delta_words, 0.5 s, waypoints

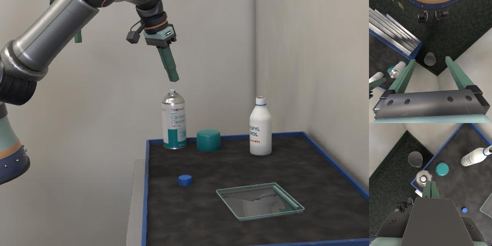R -38 228 1392, 26 94 23, 64 1 -77, 1. L -326 122 1468, 0 100 0, -75 0 67, 80. Camera 429, -1 25 97, 100 4 0

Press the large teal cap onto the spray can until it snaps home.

R right 39 down 55 near 49 tipaway 4 ccw 10 tipright 4 open 62 L right 0
